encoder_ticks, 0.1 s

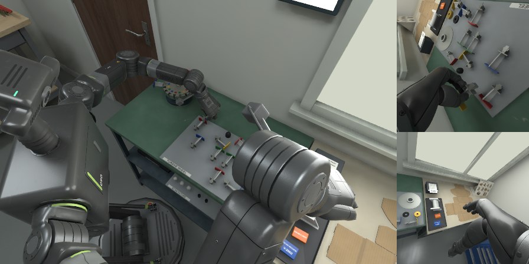R joints 120 45 -71 79 -98 102 -148, 502 -287 541, 0 0 -100, 100 0 0, 96, tips 15 -12 123, 21 106 124, 4 106 125, -13 107 122, -28 104 102. L joints 62 60 -68 99 71 -64 -27, 494 310 102, 10 36 -93, -52 81 26, 1, tips 15 -40 124, 24 -56 126, 6 -56 126, -10 -41 57, -22 -41 52. Torso joints 341. Base. Camera 299 -385 943, 12 58 -80, 98 -22 -1
3417,2559,1243,2942,931,3214,362,96,15,-12,123,21,106,124,4,106,125,-13,107,122,-28,104,102,2758,2727,1276,3173,2858,1325,1741,1,15,-40,124,24,-56,126,6,-56,126,-10,-41,57,-22,-41,52,341,0,0,2048

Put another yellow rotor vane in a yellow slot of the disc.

3416,2559,1243,2941,931,3214,362,96,15,-12,123,21,106,124,4,106,125,-13,107,122,-28,104,102,2765,2786,1310,3103,3006,1313,1478,0,17,-56,118,22,-47,123,6,-48,121,-10,-41,56,-21,-41,52,341,0,0,2048
